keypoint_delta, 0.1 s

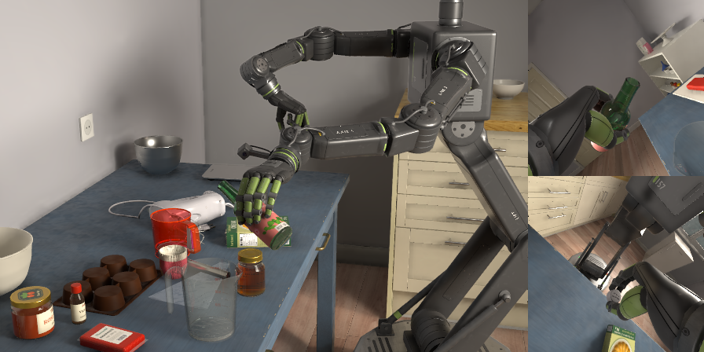R 78 513 2064, 1 100 0, 100 -1 -5, 19, tips 15 27 125, 24 61 125, 6 62 125, -10 43 56, -22 42 51. L -31 484 1290, -21 81 -54, 35 58 73, 32, tips 19 -18 124, 24 -62 125, 4 -68 125, -12 -72 121, -28 -67 109. Camera 753, 0 29 96, 100 1 0

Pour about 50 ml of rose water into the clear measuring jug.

R500500500515499500485499501t501522494i498489496m500490496r500499500l500500500 L500499501496492489505509510t500456483i496523491m500513496r500505499l501502500
